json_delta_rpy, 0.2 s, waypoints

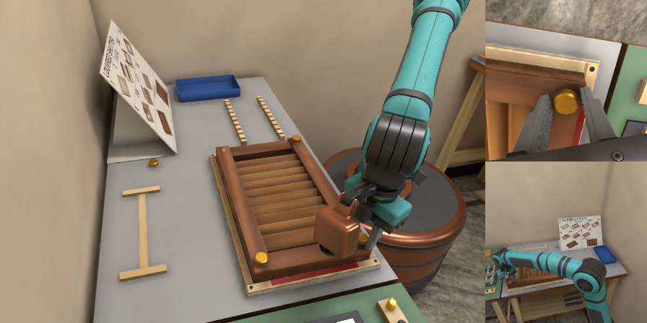R 482 564 70, 0 0 -100, -45 89 0, 32. Camera 793 966 607, -13 -77 -62, -99 16 2

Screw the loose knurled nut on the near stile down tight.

{"arm": {"position": {"x": 0.3, "y": 0.2, "z": 0.4}, "rotation": {"roll": 0.0, "pitch": 0.1, "yaw": 31.0}}}
